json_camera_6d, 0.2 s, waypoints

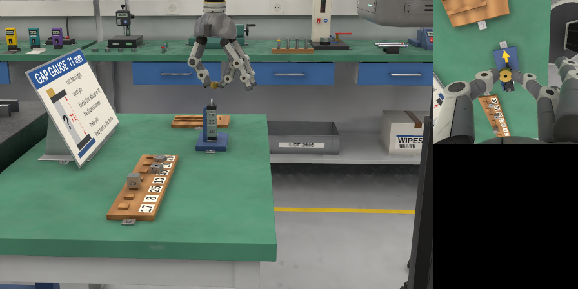R -5 -173 1512, 0 95 31, 95 10 -30, 19, tips 0 -23 175, 30 95 176, 0 19 178, -30 100 174. Base. Camera 1298, -1 -95 -30
{"arm": {"position": [-0.005, -0.173, 1.512], "rotation": [0.312, -0.291, 0.904, 0.950, 0.096, -0.296], "gripper": 0.019, "thumb": [0.000, -0.023, 0.175], "index": [0.030, 0.095, 0.176], "middle": [0.000, 0.019, 0.178], "ring": [-0.030, 0.100, 0.174]}, "base": [0.000, 0.000, 0.000]}

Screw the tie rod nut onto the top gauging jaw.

{"arm": {"position": [-0.010, -0.168, 1.468], "rotation": [0.159, -0.296, 0.942, 0.987, 0.040, -0.154], "gripper": 0.004, "thumb": [0.000, -0.010, 0.171], "index": [0.030, 0.095, 0.177], "middle": [0.000, -0.001, 0.169], "ring": [-0.030, 0.097, 0.175]}, "base": [0.000, 0.000, 0.000]}
